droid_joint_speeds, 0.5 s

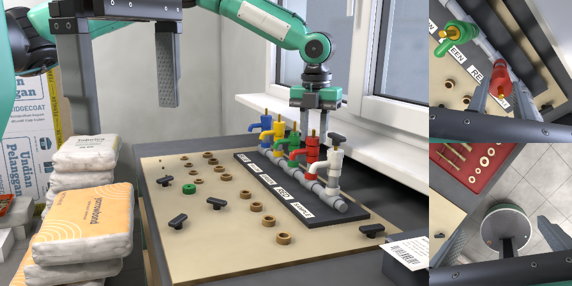R joints 107 23 -89 95 -73 96 -107, 557 -38 344, 0 0 -100, 0 -100 0, 110. L joints -52 128 22 76 123 -62 84, 620 570 164, 1 1 -100, 99 -15 1, 33. Torso joints 636. Base. Camera 760 -305 403, -40 87 -28, 91 41 -2

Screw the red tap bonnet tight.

[0.00, 0.00, 0.00, 0.00, 0.00, 0.00, 0.00, 0.00, -0.12, -0.12, 0.28, 0.00, -0.22, -0.13, -2.15, 0.74, 0.002, 0.000, 0.000, 0.000]
